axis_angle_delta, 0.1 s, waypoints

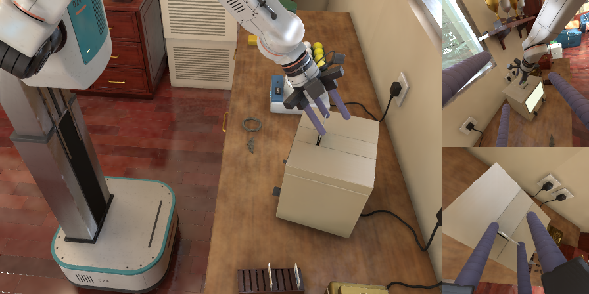R 764 -190 294, 59 -15 -79, 77 -19 61, 59. L 589 57 494, 52 -85 -7, -85 -51 -12, 116. Camera 567 -869 867, -7 70 -71, 99 10 0

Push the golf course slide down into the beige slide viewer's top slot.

right position: 0.0 0.1 -1.2; rotation: -0.64 -0.24 0.73 0.9; gripper: 5.6
left position: -0.1 0.1 0.0; rotation: 0.12 -0.99 0.11 0.1
